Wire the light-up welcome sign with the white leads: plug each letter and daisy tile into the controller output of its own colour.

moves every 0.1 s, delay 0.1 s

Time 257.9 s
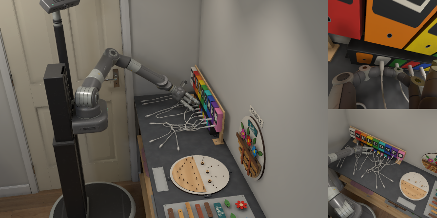C530 R558818804581558494512474404005t500483657i530626656m500512659r470626656e417727798

R500499500t500497500m500503500
R494494499500500502500t500496500m500504500
R486488498500500504500t500494501i500499501m500507501r500499501
R479484496500500508500t500496501
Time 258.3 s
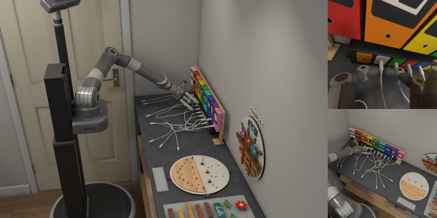C530 R556816803580560494512474404013t500479657i530626656m500515659r470626656e417725798

R475483495500500514500t500498501
R473481495499498518500
R470481495499495519500t500501500
R469482497500489517500
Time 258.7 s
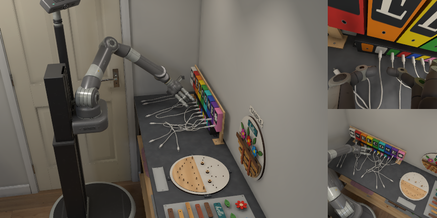C530 R544808802566575495519476405021t500476658i530625657m500520660r470625657e418705789

R469485499500483514500
R471487500501478510500
R473490501502474506500e520461444
R477491502502475504500e519471449
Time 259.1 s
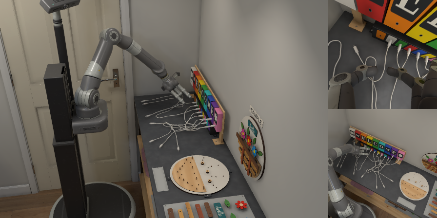C530 R531803802552585512549482414020t500477658i530625657m500520660r470625657e425682768

R480493502502479503500e519479454
R483494502502481502500e519484457
R484494501502481502500e519488459
R484494502502481503500e518492461
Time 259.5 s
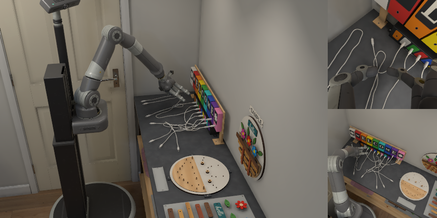C530 R522800803543586529574485434020t500477658i530625657m500520660r470625657e432672748

R485494502502481503500e517495465
R485495503502479503500e516497468
R483496504502476502500e517500470
R483497504502474502500e519503472
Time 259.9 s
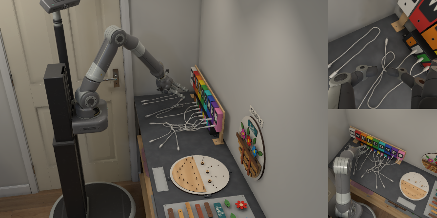C530 R514797805529586541591489459020t500477658i530625657m500520660r470625657e438669733

R485499505502472502500e523507474
R487501507502470501500e525511478
R487502507503469501500e526514483
R487502507503469501500e526516487
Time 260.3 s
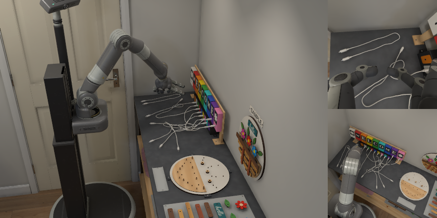C530 R507797807508586551599490501020t500477658i530625657m500520660r470625657e446671723

R487502508503470501500
R488502508502470501500
R488502508502469501500
R487502508502470502500
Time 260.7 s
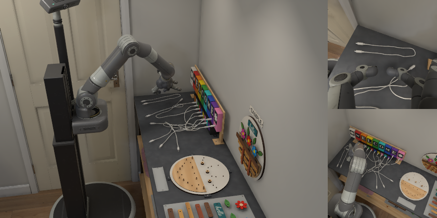C530 R501797811483584552588490546020t500477658i530625657m500520660r470625657e456678719

R487503508501471502500
R487502509501470502500
R487502509501470502500
R486502509501470502500
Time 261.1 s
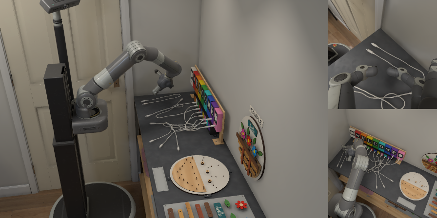C530 R494798815456582537553490584020t500477658i530625657m500520660r470625657e468691725

R485502510501470502500
R486503510501471502500
R486505509500472502500
R486508507500475501500
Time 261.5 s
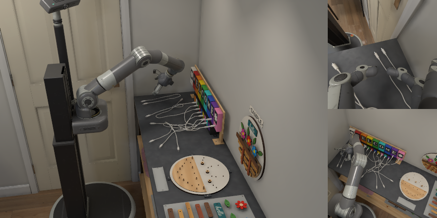C530 R487800818442580515511489599020t500477658i530625657m500520660r470625657e473703736

R487514505500481501500
R488521503500487501500
R489528501500493501500
R490529500
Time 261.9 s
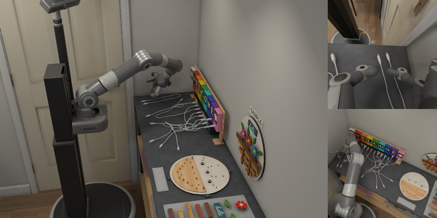C530 R482807820439579502490489599020t500477658i530625657m500521660r470625657e474710743

R495517500
R499505500500500499500
R500500499
hold
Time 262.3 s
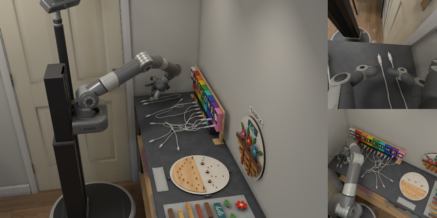C530 R480814820439580502489490599020t500477658i530625657m500521660r470625657e475713745

R498501500500499500500
R492509499500496500500
R486516498500494500500
R486518498500494500500
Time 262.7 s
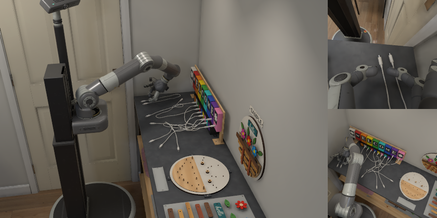C530 R477817819439579498484490598020t500477658i530625657m500521660r470625657e475714746

R489517498500495500500
R493515499500496500500
R497512499
R499507499
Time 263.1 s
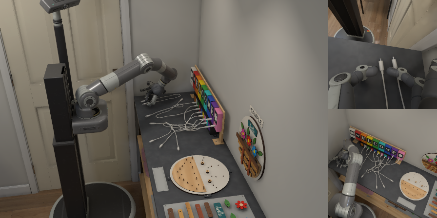C530 R474824819439579495478490597020t500477658i530625657m500521660r470625657e475717748

hold
hold
R499500501m500499500
Rt500504500m500495500
hold
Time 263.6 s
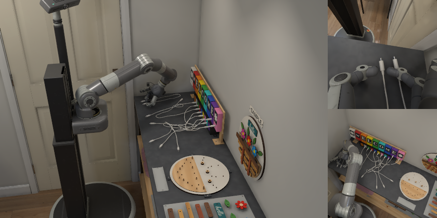C530 R473825818440579495478490597019t500478658i530625657m500520660r470625657e475718748

Rt500504500m500495500
Rt500504500m500495500
Rm500495500
Rt500503500m500495500
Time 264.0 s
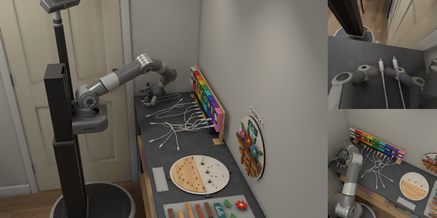C530 R473825819440579495478490597010t500482658i530625657m500515660r470625657e475718748

Rt500504500m500495500
Rt500503498i500499501m500494497r500499501
R501501499t500510494i500496504m500484489r500496504
Rt500516489i500492507m500474480r500492507
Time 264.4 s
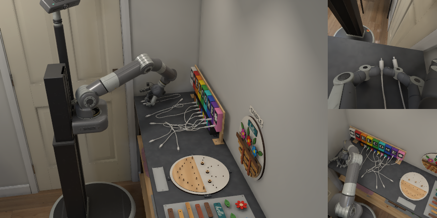C530 R473825819439579495478490597004t500484658i530625657m500511661r470625657e475718748

R500497500t500514491i500491507m500478484r500491507
R500493500t500514490i500492507m500477483r500491507
R500490500t500516488i500492506m500474481r500492506
R500489500t500515489i500492505m500475482r500492505
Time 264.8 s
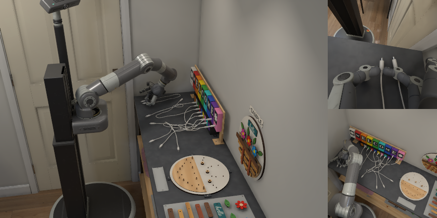C530 R474823818440580495478489597004t500484658i530615665m500511660r470615665e475716748

R500488500t500512492i500492505m500480487r500492505
R500488500t500509494i500492505m500485490r500492505
R499491499t500507495i500492505m500487492r500492505
Ri500493504r500492505
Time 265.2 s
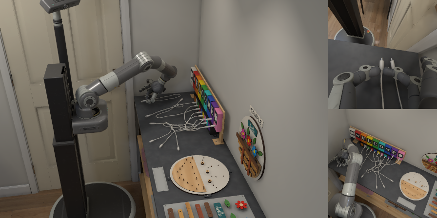C530 R474818819440580495478489597004t500484658i530606671m500511660r470607670e474714747

R500500500i500496502r500493504
R500500501
Rt500508495i500499500r500499500
hold
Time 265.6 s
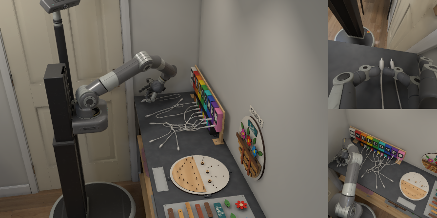C530 R473817819439579495478490597004t500484658i530599675m500511660r470598675e474713747

R501498500i500498501r500499500
R506482500500505501500i500497501r500497501
R513464500499512501500
R517456499499517501500i500498501r500497501
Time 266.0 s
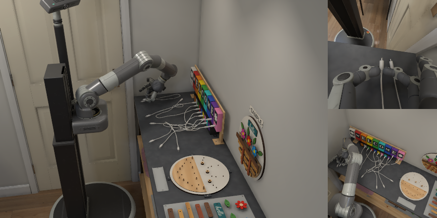C530 R474814819439579497481490598004t500484658i530597675m500511660r470597675e473712746

R517457500499519502500i500499500
R517460500498522503500t500509494m500486491r500499500
R517462500498525503500t500508495i500499500m500487492
R517463499499528504500t500509494m500486491
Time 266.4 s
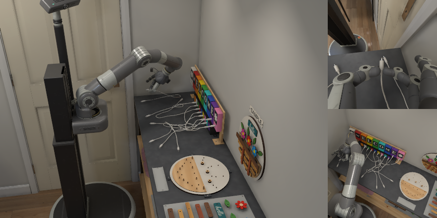C530 R482795819439578513511492599004t500484658i530595676m500511660r470594676e471701737

R517463499500529504500t500511493m500483489
R517464499500530504500t500513491m500480486
R516464500501529505500t500514490m500477484
R516463499504528506500t500516489m500475482
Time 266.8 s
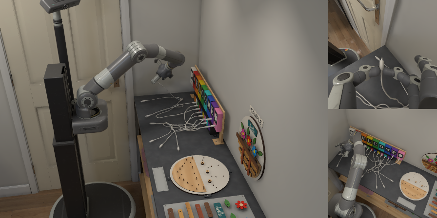C530 R490779820446575538553495585004t500484658i530594676m500511660r470594676e465689726

R516462498506526508500t500518487m500472479
R514460498510523510500
R513459499514521511500t500516489m500475482
R513458498518520512500t500518487m500472479
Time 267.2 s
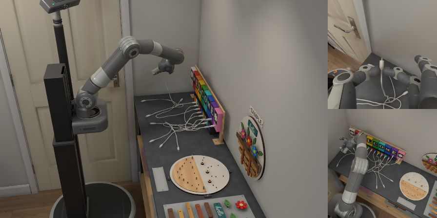C530 R497761820458564564582497557004t500484658i530594676m500511660r470594676e457679715

R512456498522519512500
R510455498523517510500
R508455499524514509500
R506454500525511507500
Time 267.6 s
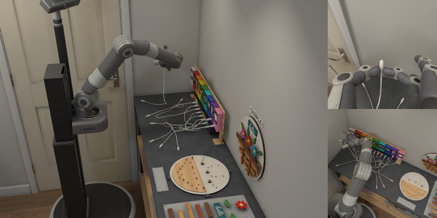C530 R503738820474531592596499527004t500484658i530594676m500511660r470594676e450673701

R506453500526508506500
R503451500527505506500
R501449500527502505500
R500450500525500504500
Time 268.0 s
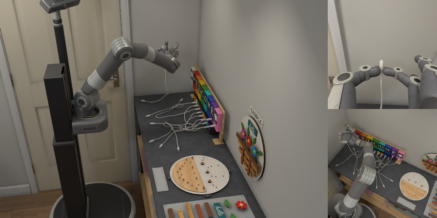C530 R505719820484497599599500516004t500484658i530594676m500511660r470594676e451674694

R500452501521499503500
R499456501515499502500
R498459501510500502500
R498461500506500501500
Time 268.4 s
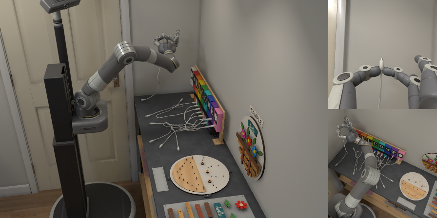C530 R506698820485468593599500516004t500484658i530594676m500511660r470594676e454677691

R500463500
R499468501498500499500t500515489i500498501m500476483r500499501
R498474503493500499500t500512491i500495502m500480487r500495502
R498482504487500498500t500509494i500494503m500486491r500494503
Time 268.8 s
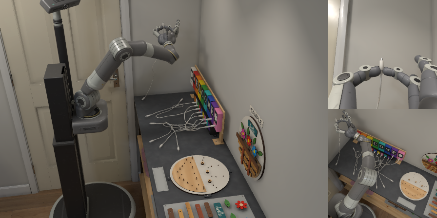C530 R505682820485465592599500516004t500484658i530594676m500511660r470594676e448672693

R499489505482500497500t500508494i500498501m500487492r500498501
R499497507477500496500t500510493i500502499m500484490r500502499
R498502509472500495500t500512492m500481488r500504498
R498504509470500494500t500514491i500503499m500479486
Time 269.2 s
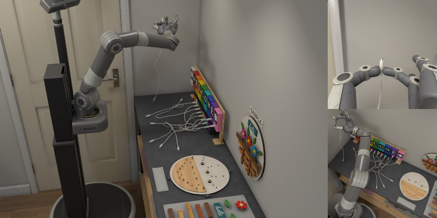C530 R504677823483497599599501517004t500484658i530591678m500511660r470591678e434664701

R499504509471500494500t500515489i500502499m500476483
R501503505481501497500t500517488i500502499m500474481
Rt500518487m500472479r500501500
Rt500520487m500470479
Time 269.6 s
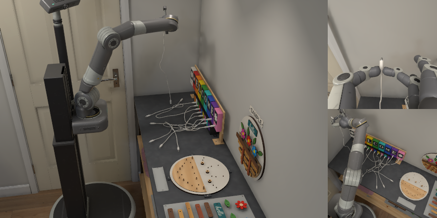C530 R504680826484530594599500516004t500484658i530594677m500511660r470593677e433663706

R500500499500500499500t500518489i500499501m500474482r500499501
Rt500515491i500495502m500478486r500495502
Rt500511493i500494503m500483490r500494502
Rt500510494i500498501m500485491r500498501
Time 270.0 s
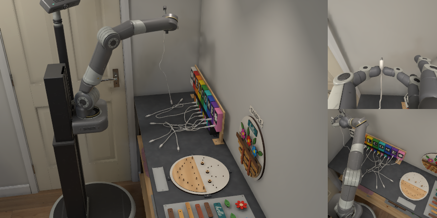C530 R504680826485531594599500516004t500484658i530592677m500511661r470592678e432663706

Ri500501499r500502499
Ri500503498r500503499
R499499500
R500488500i500503499r500502499
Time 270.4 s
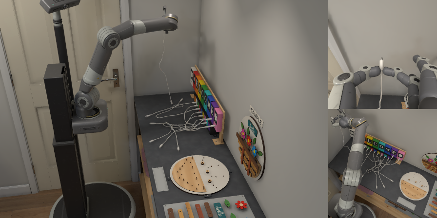C530 R504680826485531594599500516004t500484658i530591677m500511661r470592678e432663706

R501474501
R502473504500501500500r500502499
R503479508500503500500
R505488510499504500500
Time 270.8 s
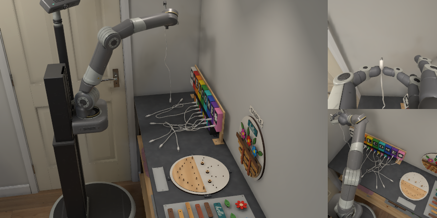C530 R505671826485531594599500516004t500484658i530594676m500511661r470593677e433663708

R506494512499504500500
R508498513499505500500
R508499514499506500500
R507499515499506500500t500511493m500484490
